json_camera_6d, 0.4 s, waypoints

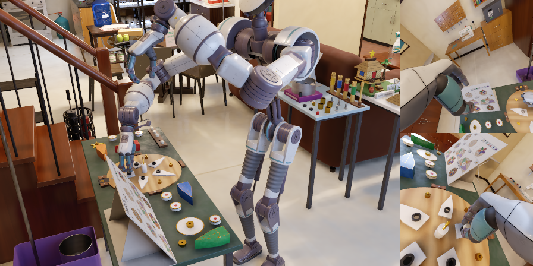R -338 165 1911, 4 90 43, -20 43 -88, 10, tips 20 42 153, 30 70 155, 6 74 154. L -212 -215 1496, 4 90 44, 77 -30 56, 50, tips 22 -23 153, 30 -93 155, 6 -93 154. Camera 1819, -3 -90 -43
{"right": {"position": [-0.338, 0.165, 1.911], "rotation": [0.979, 0.053, -0.197, -0.200, 0.431, -0.880], "gripper": 0.010, "thumb": [0.020, 0.042, 0.153], "index": [0.030, 0.070, 0.155], "middle": [0.006, 0.074, 0.154]}, "left": {"position": [-0.212, -0.215, 1.496], "rotation": [-0.636, -0.318, 0.703, 0.771, -0.305, 0.559], "gripper": 0.050, "thumb": [0.022, -0.023, 0.153], "index": [0.030, -0.093, 0.155], "middle": [0.006, -0.093, 0.154]}}

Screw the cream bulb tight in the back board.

{"right": {"position": [-0.337, 0.165, 1.910], "rotation": [0.709, 0.279, -0.648, -0.705, 0.322, -0.632], "gripper": 0.000, "thumb": [0.024, 0.053, 0.150], "index": [0.030, 0.064, 0.152], "middle": [0.006, 0.071, 0.153]}, "left": {"position": [-0.212, -0.215, 1.496], "rotation": [-0.636, -0.318, 0.703, 0.771, -0.305, 0.559], "gripper": 0.051, "thumb": [0.022, -0.022, 0.154], "index": [0.030, -0.094, 0.155], "middle": [0.006, -0.093, 0.155]}}
